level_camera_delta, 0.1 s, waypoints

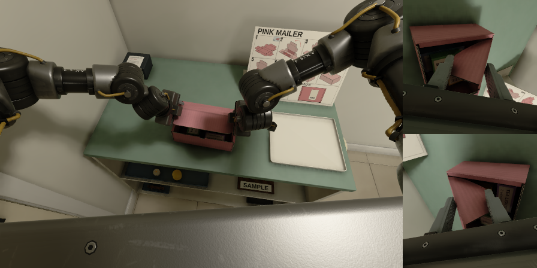R 126 593 401, -6 85 53, -7 52 -85, 49. L -86 592 439, 26 83 49, 26 -55 80, 52. Base. Camera 731, 0 87 50, 100 0 0

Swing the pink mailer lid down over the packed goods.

R501516500499502499498 L496516501496497503494 B501500500
